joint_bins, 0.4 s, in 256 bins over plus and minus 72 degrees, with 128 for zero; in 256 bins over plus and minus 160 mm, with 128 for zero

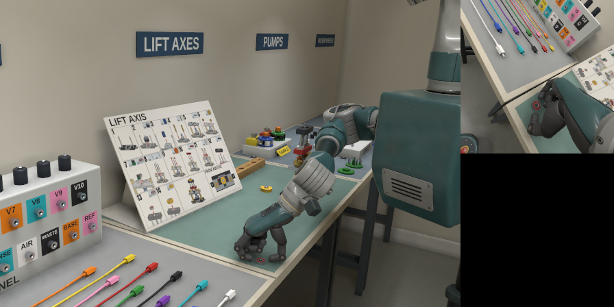R joints 79 -2 -109 119 -145 69 -101, 281 228 -2, -1 0 -100, 58 82 -1, 20, tips 17 22 107, 17 71 108, 6 43 74, -10 41 66, -21 39 59. Torso joints 689. Base. Camera -406 837 504, 77 -57 -27, -58 -81 5

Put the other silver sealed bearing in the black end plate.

128 128 128 128 128 128 128 31 129 132 128 128 122 128 128 128 128 128 128 128 128 128 128 128 128 128 128
